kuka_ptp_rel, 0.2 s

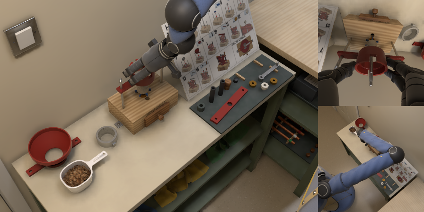R joints 114 34 -126 124 -65 -31 99, 764 -195 204, 57 -11 -82, 21 98 1, 75, tips 0 -49 177, 15 49 178, -15 48 178. Torso joints 704. Base. Camera 243 515 1095, 34 -53 -78, -84 -55 0

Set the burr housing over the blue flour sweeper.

PTP_REL {A1 -4.79, A2 0.70, A3 1.67, A4 -1.19, A5 -0.50, A6 -3.51, A7 -1.20}
GRIP(60.3)
